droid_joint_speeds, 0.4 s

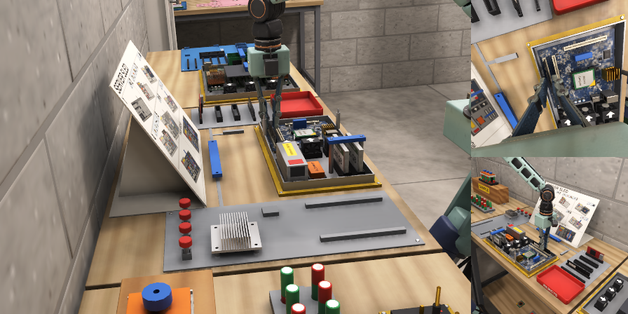R joints 26 38 -15 96 12 47 44, 449 -315 51, 1 0 -100, -100 0 -1, 13. Torso joints 369. Base. Camera 643 953 511, -7 -91 -40, -99 10 -6

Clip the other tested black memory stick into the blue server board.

[0.14, 0.00, -0.04, -0.38, -0.03, 0.38, -0.09, 0.84, 0.000, 0.000, 0.000, 0.000]
